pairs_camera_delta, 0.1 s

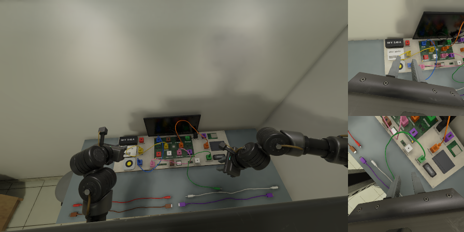R 219 233 673, -29 45 84, 39 -75 53, 30. L -241 141 645, 10 3 99, 98 18 -10, 29. Base. Head -5 52. Camera 827, 0 -62 -79

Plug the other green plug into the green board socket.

R: position x=+19 y=+54 z=-2 rotation rx=-3.5 ry=-0.4 rz=-11.1 | L: position x=+46 y=+17 z=-17 rotation rx=+0.5 ry=+7.6 rz=+10.5 | base forward=+0 left=+0 turn_left=+0.0
